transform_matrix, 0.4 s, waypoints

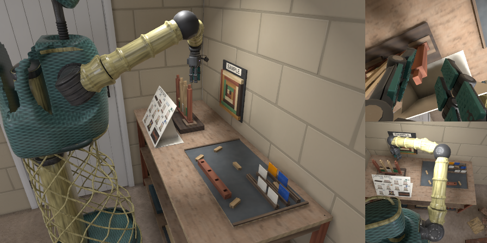R 761 151 1176, 0 1 -100, -68 -74 -1, 40. Base. Camera 125 -1334 1670, 31 84 -44, 94 -35 -2
matrix: 0.737 -0.676 0.003 0.761 -0.676 -0.737 0.007 0.151 -0.003 -0.007 -1.000 1.176; gripper: 0.040
base: 0.000 0.000 0.000

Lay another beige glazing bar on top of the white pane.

matrix: 0.954 -0.301 0.005 0.771 -0.301 -0.954 0.008 0.030 0.002 -0.009 -1.000 1.088
